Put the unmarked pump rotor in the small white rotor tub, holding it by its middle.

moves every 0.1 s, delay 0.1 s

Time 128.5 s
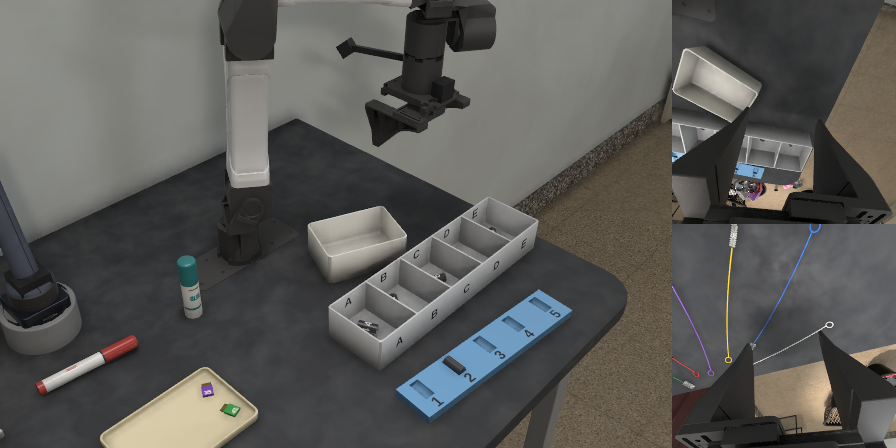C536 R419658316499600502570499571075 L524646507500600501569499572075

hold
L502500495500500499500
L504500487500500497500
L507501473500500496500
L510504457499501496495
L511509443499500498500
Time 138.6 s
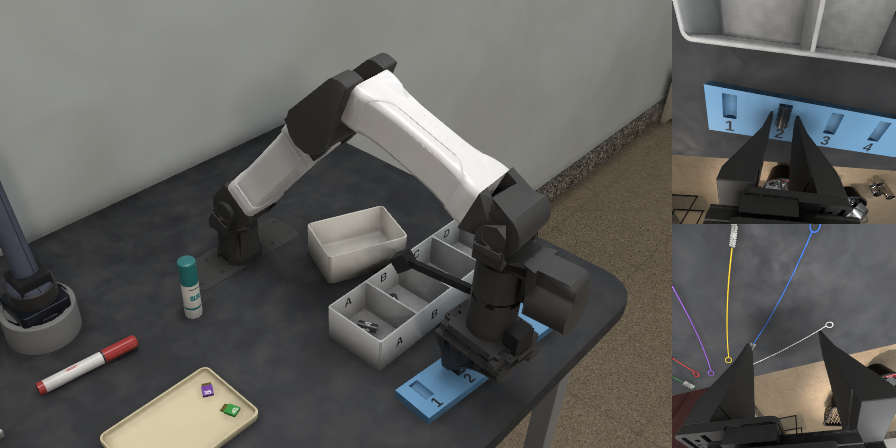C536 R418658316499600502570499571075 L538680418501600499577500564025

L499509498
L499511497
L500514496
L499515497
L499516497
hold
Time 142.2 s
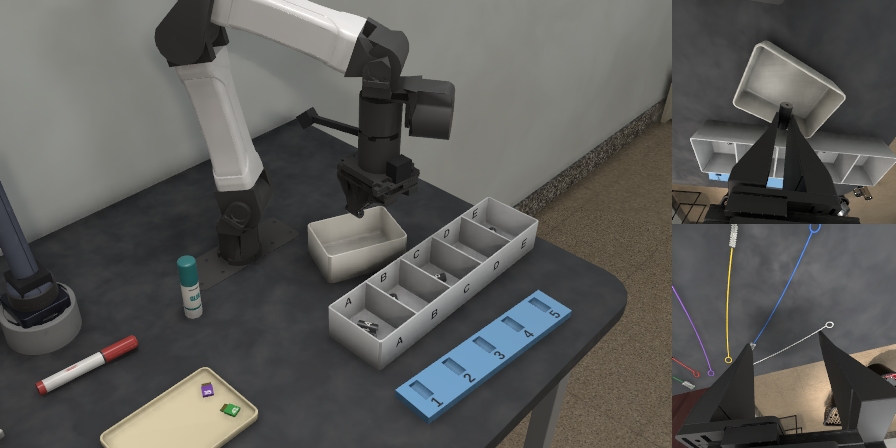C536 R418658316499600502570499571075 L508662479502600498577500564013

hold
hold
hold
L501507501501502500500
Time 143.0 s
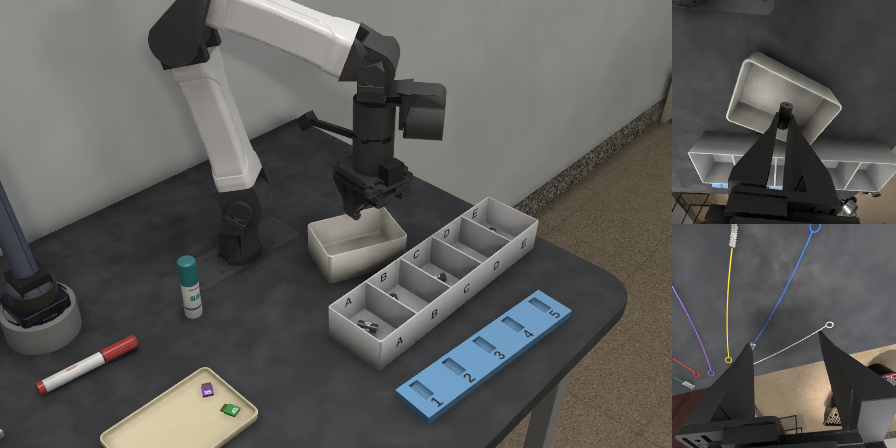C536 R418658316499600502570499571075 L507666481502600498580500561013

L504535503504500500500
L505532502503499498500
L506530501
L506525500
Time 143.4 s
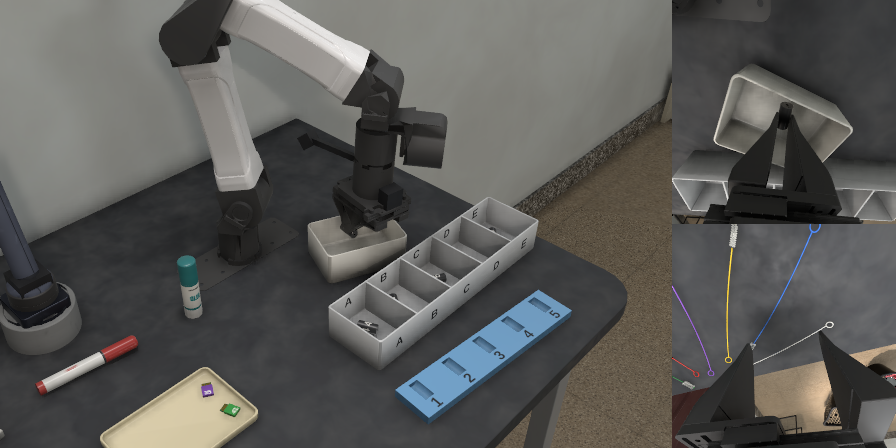C536 R418658316499600502570499571075 L507676482499600501580501560013

L505521500
L505517500
L503513500
hold
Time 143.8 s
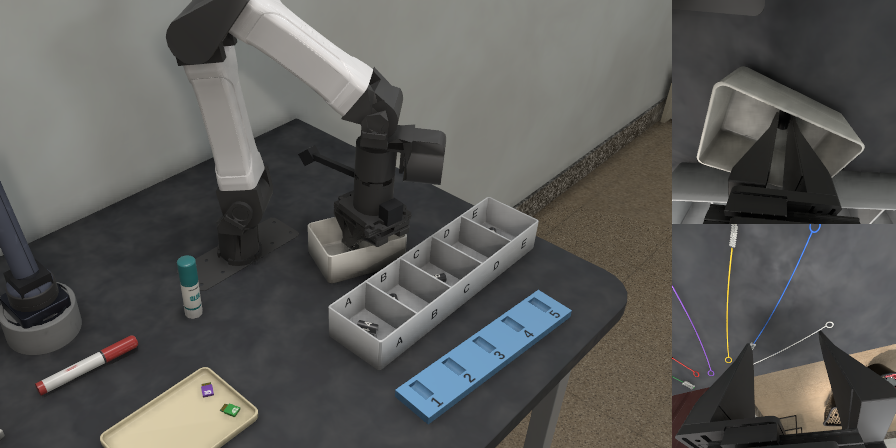C536 R418658316499600502570499571075 L507681482501600501579499561013

hold
L500500500500500500500
hold
hold
hold
L500500500
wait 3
L500500500500500500515
hold
hold
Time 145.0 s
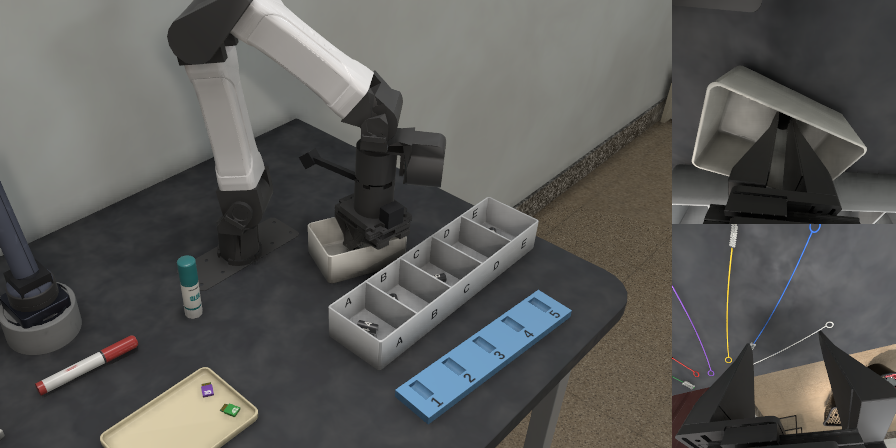C536 R418658316499600502570499571075 L508681482501600501579499561017

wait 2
L500493500501500499500
L499483499
L499468500501499498500
L499451500
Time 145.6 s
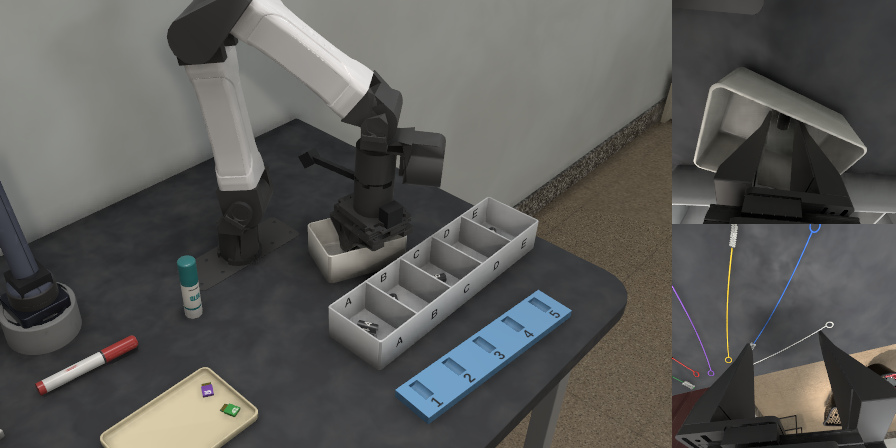C536 R418658316499600502570499571075 L507680482500600501579499561028

L499440501
L495435502501499500540
L490442502502500503540
L486455503502500505540
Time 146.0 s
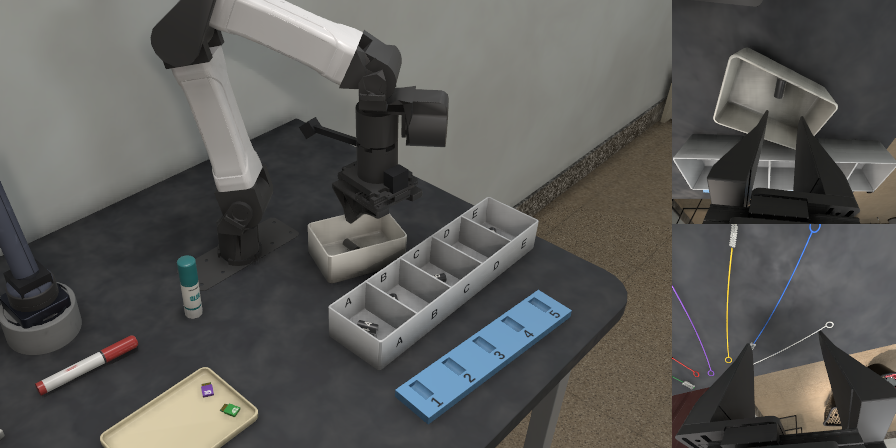C536 R418658316499600502570499571075 L510662481507600500579495561057

L484470503
hold
L489489502
hold
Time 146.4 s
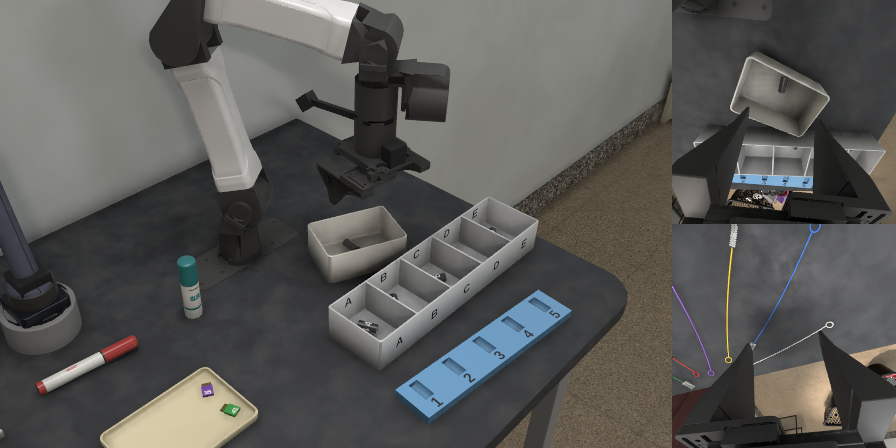C536 R418658316499600502570499571075 L507656482501600501579498561075

hold
hold
hold
hold
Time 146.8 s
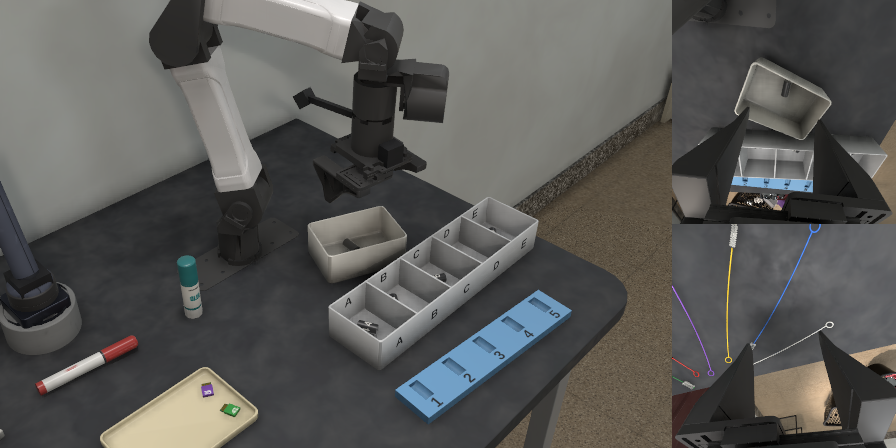C536 R418658316499600502570499571075 L506656482500600501579499561075

hold
hold
hold
hold
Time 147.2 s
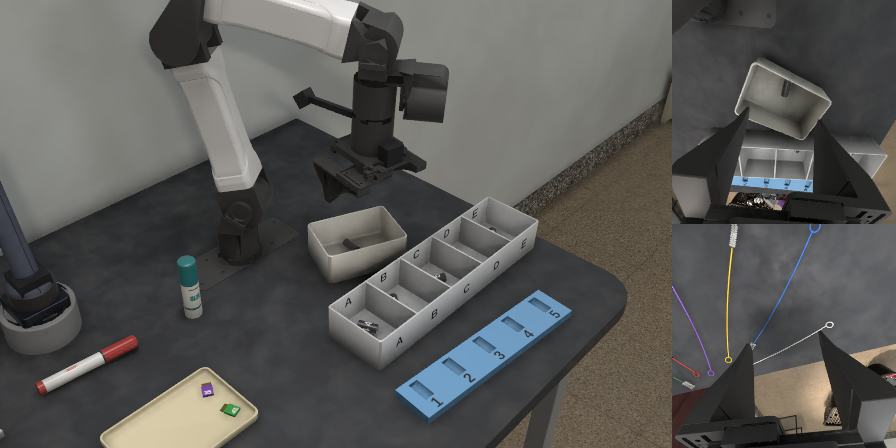C536 R418658316499600502570499571075 L506656482500600502579499561075

hold
hold
hold
hold
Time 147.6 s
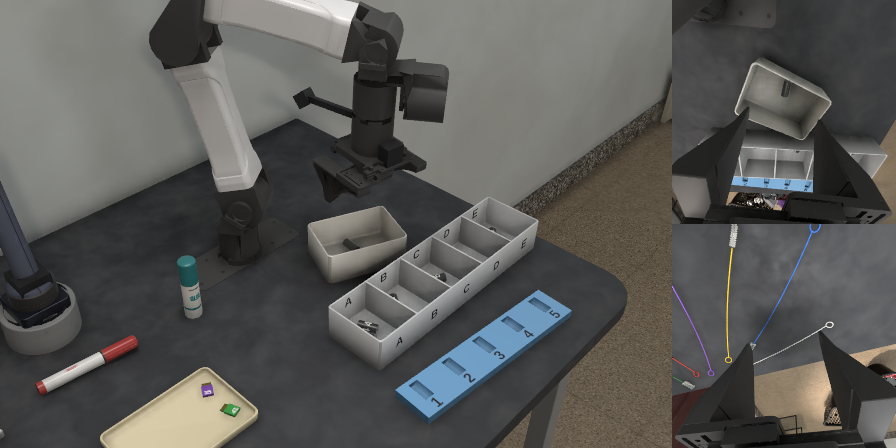C536 R418658316499600502570499571075 L506656482500600502579499561075

done
